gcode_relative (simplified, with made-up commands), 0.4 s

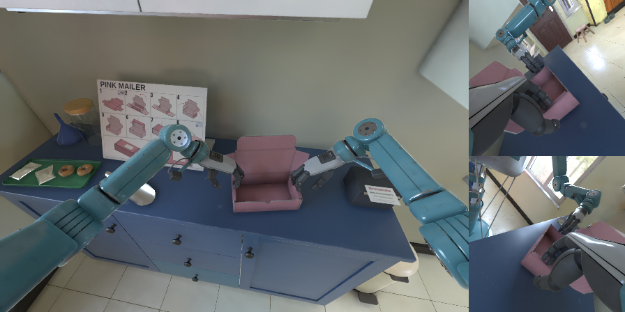R 555 -141 873, -3 11 -99, -23 97 11, 36, tips 15 21 125, 21 73 125, 4 72 125. L 517 103 874, 2 -10 -99, -23 97 -11, 34, tips 15 -22 124, 21 -71 125, 4 -71 124. Base. Head 10 44. Camera 151 14 1361, 71 13 -69, 18 -98 0

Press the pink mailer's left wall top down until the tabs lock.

T1 G91 G1 X-0.2 Y-1.0 Z-5.6 A0.0 B0.0 C0.0 S35.7
T2 G91 G1 X0.0 Y0.9 Z-9.6 A0.0 B0.0 C0.0 S34.8
